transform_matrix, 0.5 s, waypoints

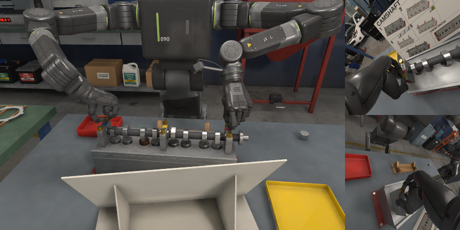R 421 -185 159, 0 1 -100, -69 72 0, 2, tips 18 34 106, 19 57 108, 6 45 62, -10 42 56, -22 42 51. L 416 208 159, 0 -1 -100, -97 -24 1, 2, tips 19 -34 106, 19 -57 108, 6 -45 62, -10 -43 55, -22 -42 51. Base. Camera 1079 127 582, -86 -13 -50, -13 99 -2
right matrix: -0.720 -0.694 0.000 0.421 -0.694 0.720 0.006 -0.185 -0.005 0.004 -1.000 0.159; gripper: 0.002; thumb: 0.018 0.034 0.106; index: 0.019 0.057 0.108; middle: 0.006 0.045 0.062; ring: -0.010 0.042 0.056; little: -0.022 0.042 0.051
left matrix: 0.243 -0.970 -0.004 0.416 -0.970 -0.243 -0.009 0.208 0.008 0.006 -1.000 0.159; gripper: 0.002; thumb: 0.019 -0.034 0.106; index: 0.019 -0.057 0.108; middle: 0.006 -0.045 0.062; ring: -0.010 -0.043 0.055; little: -0.022 -0.042 0.051
base: 0.000 0.000 0.000

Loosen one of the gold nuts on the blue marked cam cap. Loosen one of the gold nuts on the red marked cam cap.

right matrix: 0.258 -0.966 0.002 0.416 -0.966 -0.258 0.000 -0.185 0.001 -0.002 -1.000 0.160; gripper: 0.000; thumb: 0.020 0.052 0.095; index: 0.022 0.039 0.096; middle: 0.006 0.045 0.063; ring: -0.011 0.042 0.056
left matrix: 0.969 -0.249 -0.012 0.413 -0.249 -0.969 -0.002 0.206 -0.011 0.005 -1.000 0.160; gripper: 0.000; thumb: 0.021 -0.053 0.094; index: 0.022 -0.039 0.095; middle: 0.006 -0.045 0.063
